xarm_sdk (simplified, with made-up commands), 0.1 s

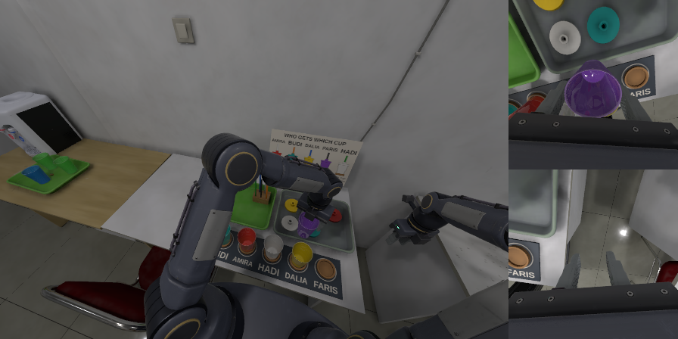R 448 -410 162, -1 0 -100, 26 -97 0, 38. L 424 -90 192, 0 0 -100, -37 -93 0, 75. Base. Camera 52 20 789, 69 19 -70, 27 -96 0
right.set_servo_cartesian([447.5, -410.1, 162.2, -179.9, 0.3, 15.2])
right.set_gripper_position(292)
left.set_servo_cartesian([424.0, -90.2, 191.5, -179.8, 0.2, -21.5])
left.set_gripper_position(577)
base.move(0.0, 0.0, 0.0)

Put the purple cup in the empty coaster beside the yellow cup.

right.set_servo_cartesian([447.2, -409.9, 162.0, -180.0, 0.3, 15.3])
left.set_servo_cartesian([402.1, -143.3, 183.8, -180.2, 0.0, -23.0])
left.set_gripper_position(539)
